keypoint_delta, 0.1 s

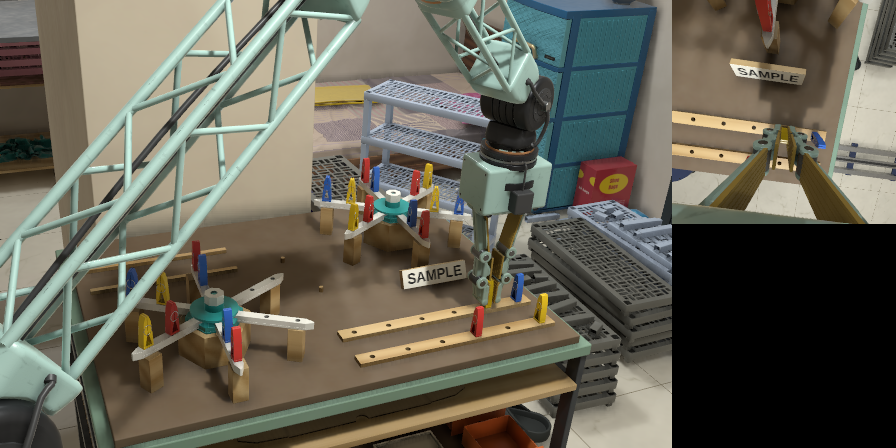R 294 710 1193, 0 100 0, 92 0 38, 11. Base. Camera 1538, 2 45 89, 100 -5 0

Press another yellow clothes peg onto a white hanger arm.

R500500500510501504490500496 B500500500
